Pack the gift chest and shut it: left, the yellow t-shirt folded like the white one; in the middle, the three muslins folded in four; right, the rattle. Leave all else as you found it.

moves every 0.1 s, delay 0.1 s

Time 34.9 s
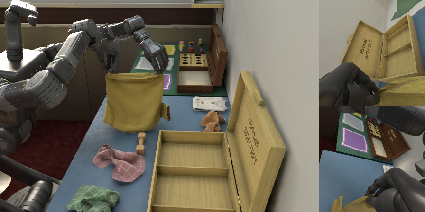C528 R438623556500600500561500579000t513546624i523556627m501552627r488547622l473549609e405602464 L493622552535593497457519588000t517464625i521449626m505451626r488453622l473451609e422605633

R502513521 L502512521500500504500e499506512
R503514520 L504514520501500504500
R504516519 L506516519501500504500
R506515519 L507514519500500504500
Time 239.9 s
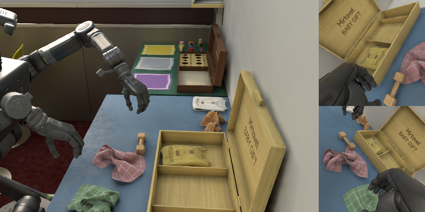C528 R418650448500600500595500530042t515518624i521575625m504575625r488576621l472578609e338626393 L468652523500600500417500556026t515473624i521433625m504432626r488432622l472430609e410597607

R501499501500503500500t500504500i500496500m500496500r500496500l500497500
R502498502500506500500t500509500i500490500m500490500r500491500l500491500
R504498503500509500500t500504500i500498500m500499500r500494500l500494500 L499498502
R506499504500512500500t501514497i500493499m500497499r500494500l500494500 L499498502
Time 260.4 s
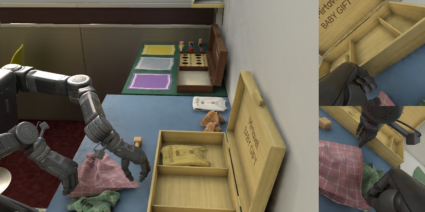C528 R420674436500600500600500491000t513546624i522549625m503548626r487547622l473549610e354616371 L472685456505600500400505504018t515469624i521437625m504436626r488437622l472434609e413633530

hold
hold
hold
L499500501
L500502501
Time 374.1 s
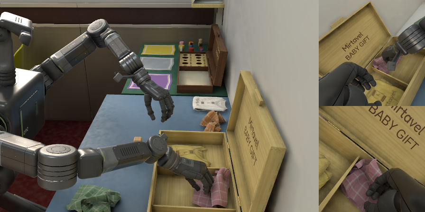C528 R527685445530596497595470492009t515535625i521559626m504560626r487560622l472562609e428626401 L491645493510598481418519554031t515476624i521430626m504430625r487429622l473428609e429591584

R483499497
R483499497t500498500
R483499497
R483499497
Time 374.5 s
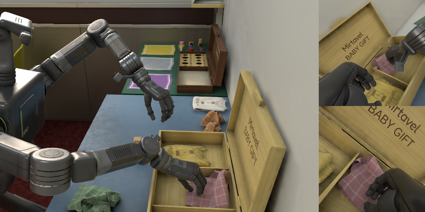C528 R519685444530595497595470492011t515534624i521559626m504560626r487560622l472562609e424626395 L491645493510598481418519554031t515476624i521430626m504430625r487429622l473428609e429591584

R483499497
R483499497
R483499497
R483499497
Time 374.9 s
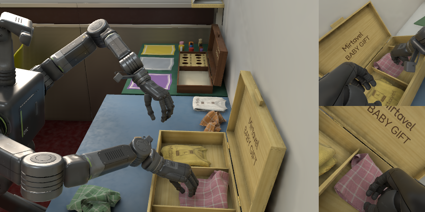C528 R513685442530595497595470492011t515533624i521559626m504560626r487560622l472562609e421625390 L491645493510598481418519554031t515476624i521430626m504430625r487429622l473428609e429591584

R483499497t500499501
R484499497t500500501
R489499498
hold
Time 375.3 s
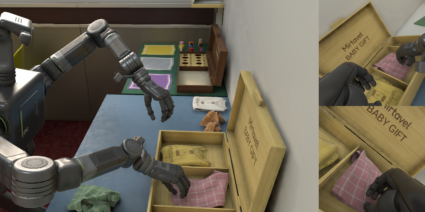C528 R507685441530595498595470492011t515534625i521559626m504560626r487560622l472562609e418625387 L491645493510598481418519554031t515476624i521430626m504430625r487429622l473428609e429591584

hold
hold
Rt499499500
hold
R499500501
hold
Rt500499500
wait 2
R498500504t500498500
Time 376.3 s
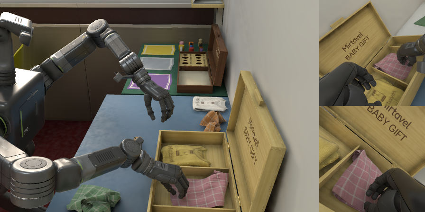C528 R507685441530596497595470492010t515535624i521559626m504560626r487560622l472562609e418625386 L491645493510598481418519554031t515476624i521430626m504430625r487429622l473428609e429591584

R497500507
R497500509
R497499509
R497499509t501497500
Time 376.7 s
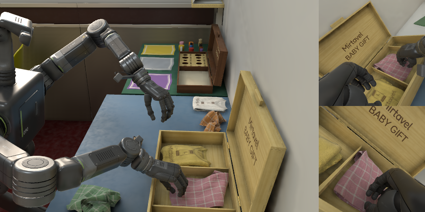C528 R506685444530595497595470492010t514535624i521559626m504560626r487560622l472562609e419625388 L491645493510598481418519554031t515476624i521430626m504430625r487429622l473428609e429591584

R497500508
R498500505
hold
R499499501
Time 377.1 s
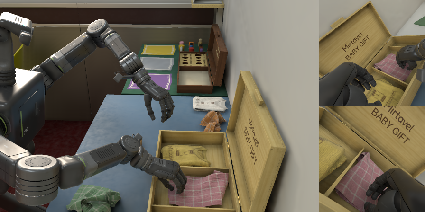C528 R505685446530596497595470492011t515534623i521559626m504560626r487560622l472562609e420625389 L491645493510598481418519554031t515476624i521430626m504430625r487429622l473428609e429591584

Rt501498501
Rt501493502i500504500m500504500r500504500l500504500
R499496500t501486501i500510500m500509500r500509500l500510500
R499494500t501479501i500514500m500513500r500514500l500512501
R499491499t501477499i500513500m500513500r500513500l500512500
R499489498500500501500t501482499m500508500l500508500
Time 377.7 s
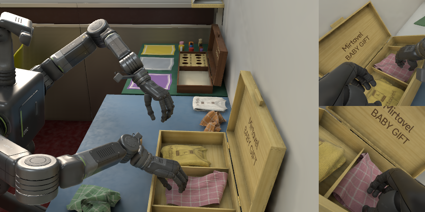C528 R505684446529596497595470492031t516523625i521569626m504569626r487569622l472571609e420625389 L491645493510598481418519554031t515476624i521430626m504430625r487429622l473428609e429591584

R501488495500498503500t500493499
R503488492500497506500t499505501
R505489487500495510500t499509501
R506490483500494512500
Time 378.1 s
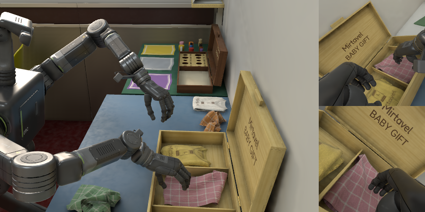C528 R506680444523597498597477495050t516511624i521577626m504577626r487577622l472579609e418620388 L491645493510598481418519554031t515476624i521430626m504430625r487429622l473428609e429591584

R507492481500494513500
R507494483500494513500t500502500
R506496487501494510500e504494506
R504497491501496507500
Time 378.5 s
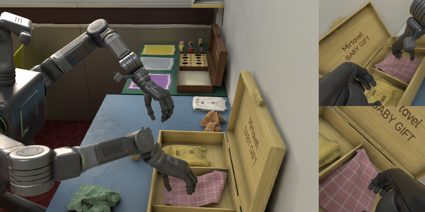C528 R508678437507600499600493502046t515516625i521577626m504577626r487577622l472579609e418617388 L491645493511598481418519554031t515476624i521430626m504430625r487429622l473428609e429591584

R501498495500498504500
hold
hold
hold
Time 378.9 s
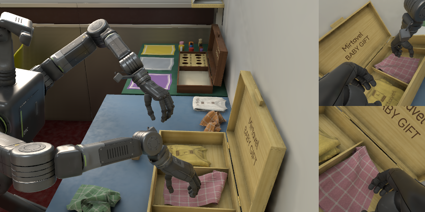C528 R509677434500600500600500506045t515517625i521577626m504577626r487577622l472579609e419616389 L491645493510598481418519554031t515476624i521430626m504430625r487429622l473428609e429591584

R497500499t500503500i500498500m500499500r500498500l500497500
R494502498500501500500t500510498i500494499m500497499
R491504496t500503500i500498500m500499500l500498500
R490506495500502500500t499499500m500499500
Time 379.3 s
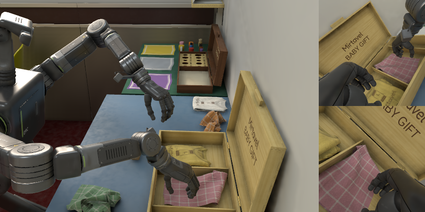C528 R508678434500600500600500506036t516523624i521573625m504575625r487575622l472577609e419616389 L491645493510598481418519554031t515476624i521430626m504430625r487429622l473428609e429591584

R490509495
R491512496500501500500t500498500
R494512497
R497511500500501500500
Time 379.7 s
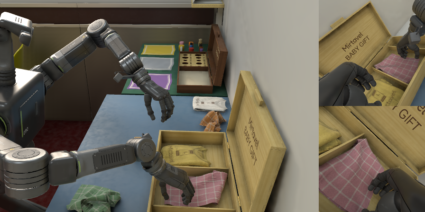C528 R504683432500600500600500504040t515520624i521574626m504575625r487575622l473577609e416618385 L491645493510598481418519554031t515476624i521430626m504430625r487429622l473428609e429591584

R499507501
R499505501
hold
hold
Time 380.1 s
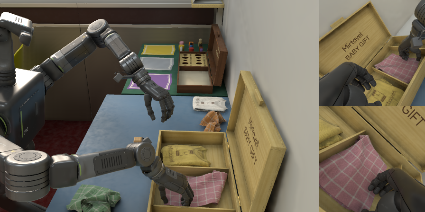C528 R504686432500600500600500503040t515520624i521574626m504575625r487575622l473577609e417619386 L491645493510598481418519554031t515476624i521430626m504430625r487429622l473428609e429591584

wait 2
R500500500
R500503500
R499505501499499499500
R499506501
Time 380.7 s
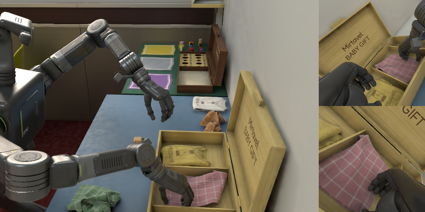C528 R504686432501600500600499503039t515519624i521573625m504574625r487575622l473577609e417620386 L491645493511598481418519554031t515476624i521430626m504430625r487429622l473428609e429591584

hold
R499505500
Ri500502500
R498504500t500501500
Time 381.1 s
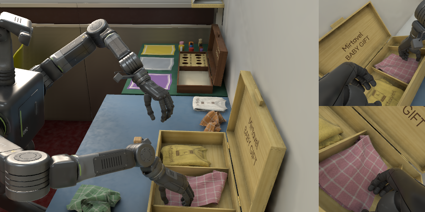C528 R504686432501600499600499504040t515519624i521573625m504574625r487575622l473577609e417620386 L491645493510598481418519554031t515476624i521430626m504430625r487429622l473428609e430591584

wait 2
Rt500503500i500499500m500497500r500496500l500498500
R498503500t500505500i500496500m500495500r500494500l500496500
Rr500494500l500495500
Ri500496500m500495500r500494500l500495500
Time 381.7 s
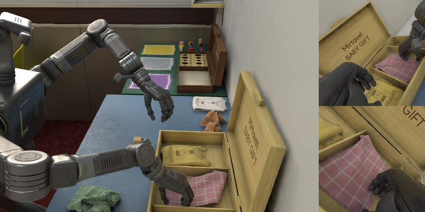C528 R504686432501600499600499504035t515521624i521571625m504571625r487571622l473574609e417620386 L491645493510598481418519554031t515476624i521430626m504430625r487429622l473428609e429591584

Rt500504500i500496500m500495500r500494500l500495500
Rt500504500i500496500m500495500r500494500l500495500
Rt501505500i500496500m500495500r500494500l500495500
Rt501505500i500496500m500495500r500494500l500495500
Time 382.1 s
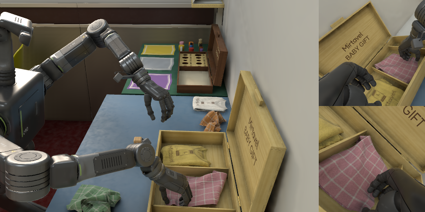C528 R504686432501600499600499504028t514523624i521567625m504565625r487563622l473567609e417620386 L491645493511598481418519554031t515476624i521430626m504430625r487429622l473428609e429591584

Rt501505500i500496500m500495500r500494500l500495500
Rt500506500i500496500m500495500r500494500l500495500
Rt500506500i500496500m500495500r500494500l500495500
Rt500506500i500496500m500495500r500494499l500495500
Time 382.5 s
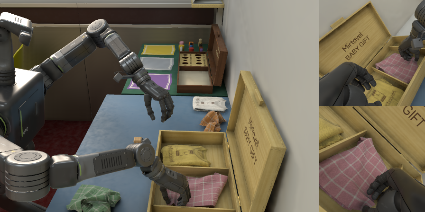C528 R504686432501600499600499504019t515527625i521563625m504560625r487556622l473562609e417620386 L491645493511598481418519554031t515476624i521430626m504430625r487429622l473428609e429591584

R499503499t500506500i500496500m500495500r500494499l500494500
Rt501507500i500495500m500495500r500494500l500494500
Rt501507500i500495500m500494500l499494500
Rt501507500i500495500m500494500l499494500
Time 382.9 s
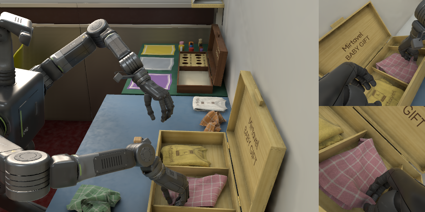C528 R504686432501600499600499504006t515533625i521557625m504553626r487548622l474554610e417620386 L491645493510598481418519554031t515476624i521430626m504430625r487429622l473428609e429591584

Rt500508500i500495500m500495500
Rt500508499i500495499
Rt500504499i500494499m500497499
Rt501511497i500496499m500496498
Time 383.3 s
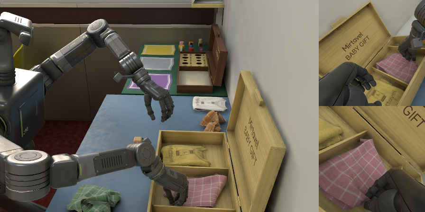C528 R504686432501600499600499504000t514536626i521553626m504549627r487547622l474549610e417620386 L491645493511598481418519554031t515476624i521430626m504430625r487429622l473428609e429591584

R498503499t502524491i499490496m501493496
Rt504536484i498484492m501490494
Rt505540481i498482492m501489494
R498504499t505540481i497483492
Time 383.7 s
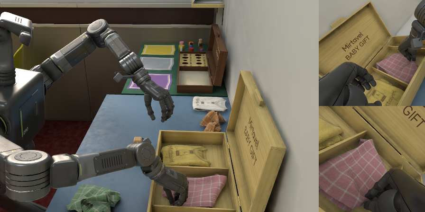C528 R505686432501600499600499504000t514537626i523548625m502548626r487547622l474549609e417620386 L491645493510598481418519554031t515476624i521430626m504430625r487429622l473428609e429591584

hold
R498503499
Rt508538482
hold
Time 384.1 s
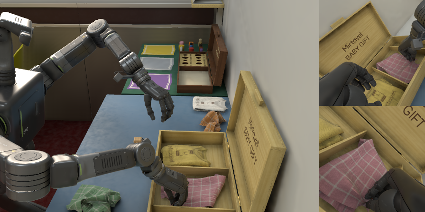C528 R504686432501600499600499504000t511540625i521550626m502549626r487546622l474549609e417620386 L491645493511598481418519554031t515476624i521430626m504430625r487429622l473428609e429591584

R498504499
hold
hold
hold
hold
R498503499
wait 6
R499501499
R499499499
R499494500
R499489500
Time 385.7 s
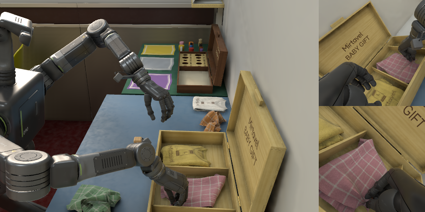C528 R504686432501600499600500504000t511540625i521550626m502549626r487546622l474549609e417620386 L491645493510598481418519554031t515476624i521430626m504430625r487429622l473428609e429591584

R500483501t507534484i499484492
R500482503t506526490i499488495m503492496
R501482503t506520493i500491496m503493497
R500486502
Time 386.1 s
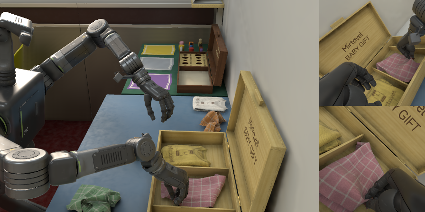C528 R505681432501600499600499504000t511540625i520551626m502549626r487546622l473549609e416618386 L491645493510598481418519554031t515476624i521430626m504430625r487429622l473428609e429591584

R500489501t505520493
R500493501
R499496501
R499498501
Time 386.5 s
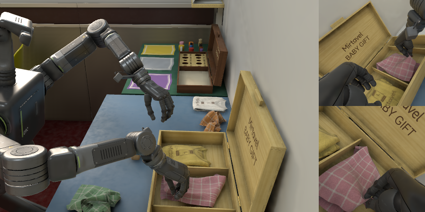C528 R505676433501600499600499504000t512540625i522551625m504550627r487546622l473549609e416616386 L491645493510598481418519554031t515476624i521430626m504430625r487429622l473428609e429591584

hold
hold
hold
R500493501 L499498503
R501487503 L498498506500499501500
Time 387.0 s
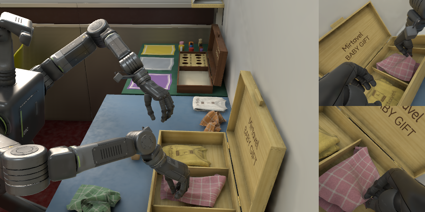C528 R505676433500600499600500504000t512540625i522551625m504550627r487546622l473549609e416616386 L491645493510598481418519554031t515476624i521430626m504430625r487429622l473428609e429591584

R503477505501501500500 L498497511
R504471506 L497496514499498502500
R504463506500501501500 L497495517498498502500
R503458508 L496495519498498503500
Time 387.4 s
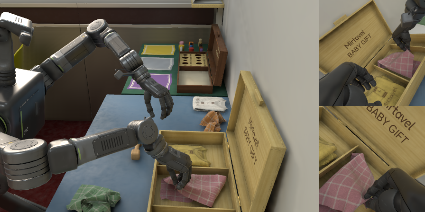C528 R507667434500600500600500503000t512540625i522551625m504550627r487546622l473549609e417613388 L491644497509598481417518552031t515476624i521430626m504430625r487429622l473428609e428591587

R503455510500501500500 L495495520498497503500
R502456510e503480513 L494496520497497503500e495502509
R500457510500501500500 L493497520497497504500
R499457509 L492498519496497504500
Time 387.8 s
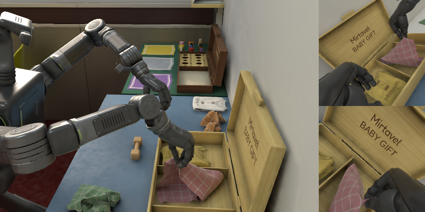C528 R508648438500600500600500502000t512540625i522551625m504550627r487546622l473549609e418605392 L489642505505597477414516548031t515476624i521430626m504430625r487429622l473428609e424592594

R497457510500501499500 L492500518496496504500
R494455511500502498500 L492499518495496504500
R490454511500502497500 L490499519494496505500
R486454511500501496500 L488499519494495505500
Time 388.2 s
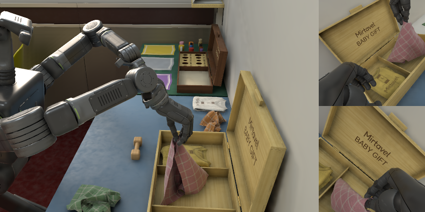C528 R506628443502600500600498499000t512540625i522551625m504550627r487546622l473549609e417595398 L485642514500595469410514542031t515476624i521430626m504430625r487429622l473428609e418596604

R482456512500501496500 L487499518493495505500
R480458512500502496500 L488499517492495505500
R479461513500502496500e489479506 L488500517492495505500
R479464514500501497500i498491497e489480507 L487500515492495505500e484511517
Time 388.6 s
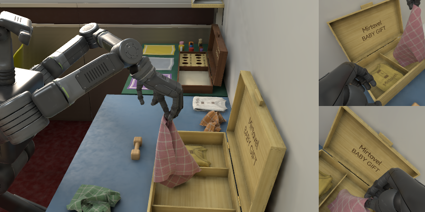C528 R499610449508600500600492497000t512540625i522551625m504550627r487546622l473549609e413587399 L480642521496591459406511533031t515476624i521430626m504430625r487429622l473428609e412602613

R478469514500501499500 L488499513492495504500e484509515
R477473515500501499500 L488499511492496503500e485510514
R474477515500502500500 L488500509492496502500
R471479517 L489500509491495502500
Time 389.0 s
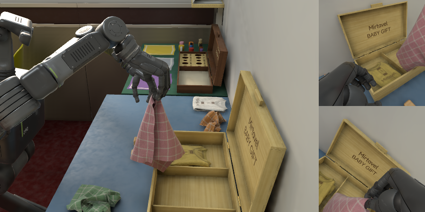C528 R489599455510600500599490495000t512540625i522551626m504550627r487546622l473549609e408580402 L475642526495585448404510526031t515476624i521430626m504430625r487429622l473428609e405606619

R468481518500501500500 L489500509491495502500
R465482520500501500500 L488500508491495502500
R462483521500502500500 L488500506491495502500
R460485521 L489500506491495502500
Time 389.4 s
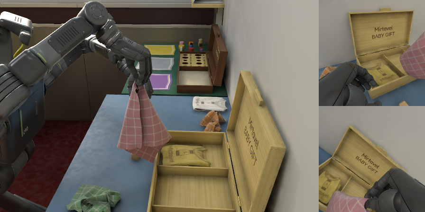C528 R475592464510599499599490493000t512540625i522551626m504550627r487546622l473549609e404574404 L471642529497577437402510517031t515476624i521430626m504430625r487429622l473428609e398612624

R463489519500501500500 L490500504492495502500
R467492516500501500500 L491500502493496501500
R476496511500501501500e490491505 L494499501495497500500
R483497507 L496499501497498500500
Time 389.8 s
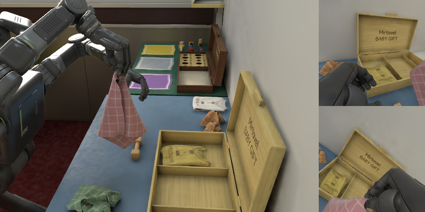C528 R462589470510599499599490492000t512540625i522551626m504550627r487546622l473549609e400570405 L468643530500571429401510510031t515476624i521430626m504430625r487429622l473428609e393616627

R491499503
hold
hold
R499499499
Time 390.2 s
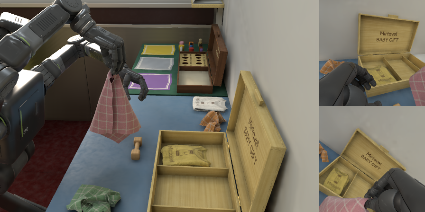C528 R459589472510600499599490491000t512540625i522551626m504550627r487546622l473549609e398568406 L467642531501569428401510509031t515476624i521430626m504430625r487429622l473428609e392618627

hold
L498499499
hold
R498499498
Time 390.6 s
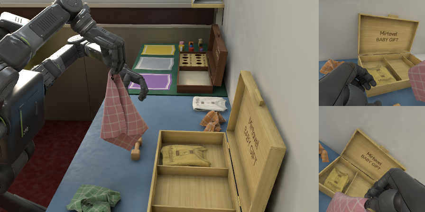C528 R459588472509600499599491491000t512540625i522551626m504550627r487546622l473549609e398568406 L467642531501569428401510509031t515476624i521430626m504430625r487429622l473428609e392618627

L499499499
hold
hold
hold
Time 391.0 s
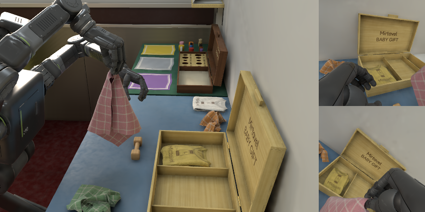C528 R459588472509600499599491491000t512540625i522551626m504550627r487546622l473549609e398568406 L467643531501570428401510509031t515476624i521430626m504430625r487429622l473428609e392618627

B499500500
B491501500
B476503500
B461505500
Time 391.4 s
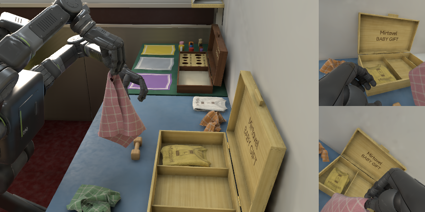C528 R457589472509600499599491491000t512540625i522551626m504550627r487546622l473549609e394568407 L464643531500570428401510509031t515476624i521430626m504430625r487429622l473428609e387618629

B451506500
B448506500
B453505500
R506502497 L505502498500500501500 B464504500
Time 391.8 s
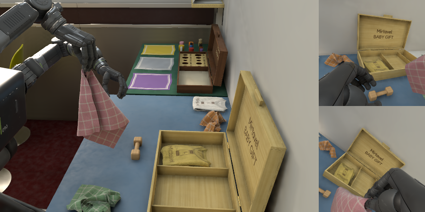C528 R434587477510599499599490492000t512540625i522551626m504550627r487546622l473549609e377568410 L442642536501569428401511509031t515476624i521430626m504430625r487429622l473428609e371618632

B480502499
hold
hold
L502500498
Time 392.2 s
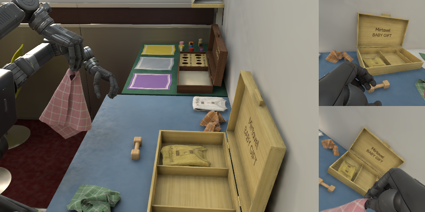C528 R429589477509600499599491491000t512540625i522551626m504550627r487546622l473549609e368569412 L437643536500569428401510509031t515476624i521430626m504430625r487429622l473428609e362617633

hold
hold
hold
hold
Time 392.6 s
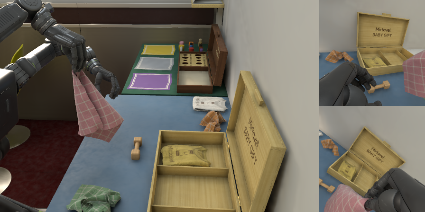C528 R429588478510600499599490491000t512540625i522551626m504550627r487546622l473549609e368568412 L437642537501569428401510509031t515476624i521430626m504430625r487429622l473428609e362618634

hold
hold
hold
hold
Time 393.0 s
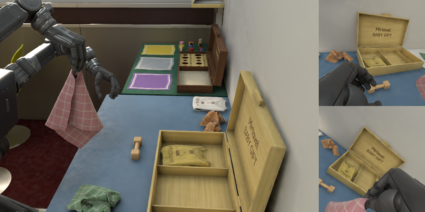C528 R429588478509600499599491491000t512540625i522551626m504550627r487546622l473549609e368568412 L437643536500569428401510509031t515476624i521430626m504430625r487429622l473428609e362618634

hold
hold
hold
hold
